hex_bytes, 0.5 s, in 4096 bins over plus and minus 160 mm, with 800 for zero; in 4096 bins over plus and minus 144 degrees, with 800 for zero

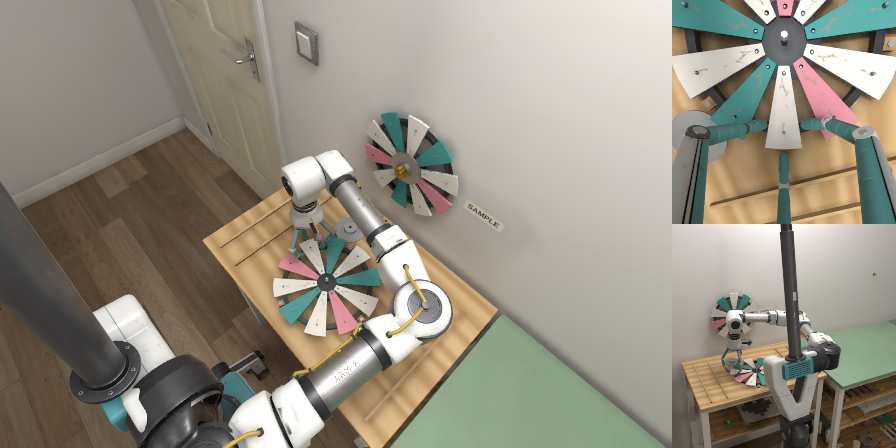R -71 839 493, 0 100 3, -100 0 9, 54, tips 0 -34 199, 29 17 199, -29 17 199. Camera 867, 0 83 56, 100 -1 0

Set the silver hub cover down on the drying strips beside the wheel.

5B14CD75E80080B7E9AFE800800800800800800800800800
